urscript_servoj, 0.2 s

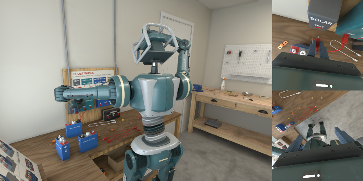R joints 159 21 -114 80 -30 108 -126, 337 -103 638, 0 0 -100, 0 -100 0, 110. L joints 79 62 -93 86 64 -58 51, 577 416 183, 44 14 -89, 30 -95 0, 13. Torso joints 492. Base. Camera -692 454 654, 88 -42 -22, -42 -91 3
servoj([2.7686, 0.3730, -1.9961, 1.4010, -0.5181, 1.8781, -2.1928]) # right
rq_move(0) # right
servoj([1.3790, 1.0752, -1.6167, 1.5001, 1.1179, -1.0164, 0.8866]) # left
rq_move(225) # left
set_torso([0.492])
set_base([0.000, 0.000, 0.0000])

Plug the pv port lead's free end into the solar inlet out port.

servoj([1.3801, 1.0715, -1.6141, 1.4878, 1.1233, -1.0151, 0.8755]) # left
rq_move(255) # left
set_base([0.000, 0.000, -0.0002])
